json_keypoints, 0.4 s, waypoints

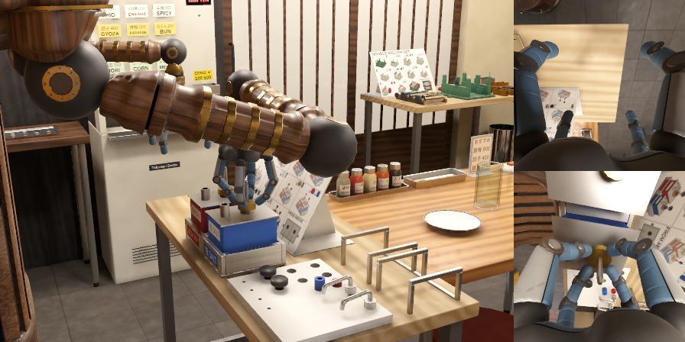R 521 92 148, 0 0 -100, 81 -59 0, 42, tips 0 -31 176, 31 0 177, 0 31 177, -31 -1 176. L 498 570 194, 1 -1 -100, -70 71 -1, 176, tips 0 98 179, 97 0 179, 0 -98 179, -98 0 179. Base. Camera -26 -1191 639, 39 87 -29, 91 -42 -2
{"right": {"points": [520.5, 91.4, 267.7, 495.5, 109.9, 147.7, 546.1, 73.3, 147.8], "thumb": [0.0, -31.0, 176.3], "index": [30.5, 0.0, 176.7], "middle": [0.1, 31.1, 176.7], "ring": [-30.9, -1.5, 176.4]}, "left": {"points": [497.3, 572.0, 314.1, 429.5, 640.2, 192.7, 566.6, 500.2, 195.6], "thumb": [0.0, 98.0, 179.0], "index": [97.5, -0.2, 178.8], "middle": [0.0, -97.5, 179.0], "ring": [-97.9, 0.0, 178.7]}, "base": [0.0, 0.0, 0.000]}

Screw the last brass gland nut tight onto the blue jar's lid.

{"right": {"points": [521.1, 91.4, 268.0, 486.1, 86.0, 147.9, 556.8, 97.1, 148.1], "thumb": [0.0, -36.3, 178.5], "index": [36.3, 0.0, 178.9], "middle": [0.1, 35.1, 178.7], "ring": [-34.9, -0.5, 178.4]}, "left": {"points": [497.4, 572.2, 314.2, 429.5, 640.7, 193.0, 566.7, 500.6, 195.6], "thumb": [0.0, 98.3, 179.2], "index": [97.5, -0.1, 178.8], "middle": [0.8, -98.4, 179.4], "ring": [-98.1, 0.7, 178.6]}, "base": [-0.1, 0.4, 0.000]}
